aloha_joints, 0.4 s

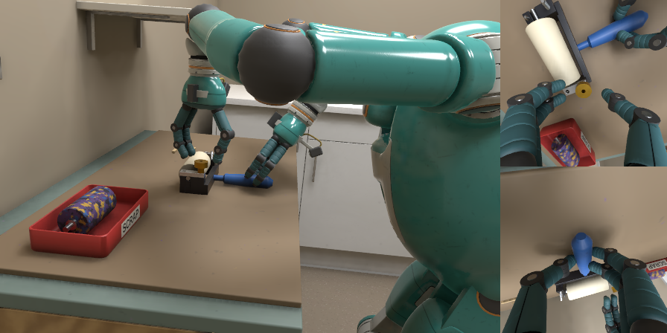R joints 111 28 -91 121 52 -77 33, 397 93 35, 51 24 -83, -11 97 21, 18, tips 0 -19 145, 12 18 146, -12 14 144. L joints 91 58 -59 100 -89 99 -137, 490 169 92, -1 0 -100, -95 32 1, 53, tips 0 36 146, 12 -35 147, -12 -34 147. Torso joints 452. Base. Camera 254 934 309, 17 -94 -29, -98 -20 7
[1.583, 1.006, -1.023, 1.741, -1.552, 1.729, -2.394, 0.42, 0.000, 0.036, 0.146, 0.012, -0.035, 0.147, -0.012, -0.034, 0.147, 1.933, 0.485, -1.581, 2.117, 0.912, -1.335, 0.580, 0.14, 0.000, -0.019, 0.145, 0.012, 0.018, 0.146, -0.012, 0.014, 0.144, 0.452, 0.000, 0.000, 0.000]

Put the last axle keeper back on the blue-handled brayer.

[1.611, 0.947, -1.034, 1.706, -1.563, 1.737, -1.920, 0.46, 0.000, 0.038, 0.146, 0.012, -0.037, 0.147, -0.012, -0.037, 0.147, 1.933, 0.486, -1.581, 2.117, 0.911, -1.334, 0.579, 0.02, 0.000, -0.009, 0.142, 0.012, 0.008, 0.142, -0.012, 0.008, 0.142, 0.452, 0.000, 0.000, 0.000]
